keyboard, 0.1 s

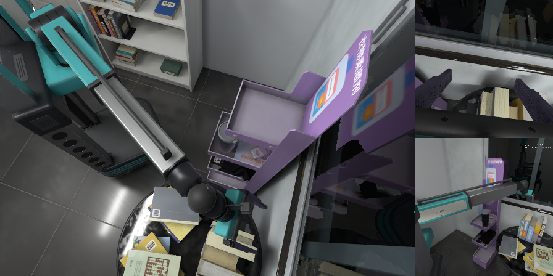R 167 815 26, 65 72 -24, -32 -2 -95, 128. Camera 1904, 1 93 38, 100 -1 0

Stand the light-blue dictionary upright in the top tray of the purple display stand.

> a1 f4 s17 e1 l1
